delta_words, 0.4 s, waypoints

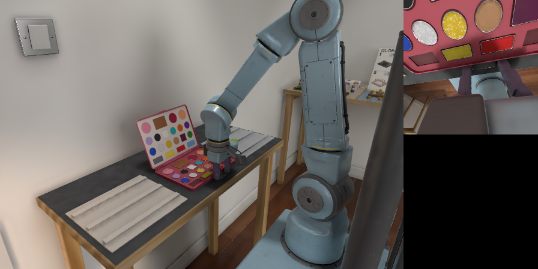R 44 426 710, 0 100 0, 63 0 78, 45. Camera 441, 0 38 92, 100 1 0

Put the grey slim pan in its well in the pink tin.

R right 0 close 7
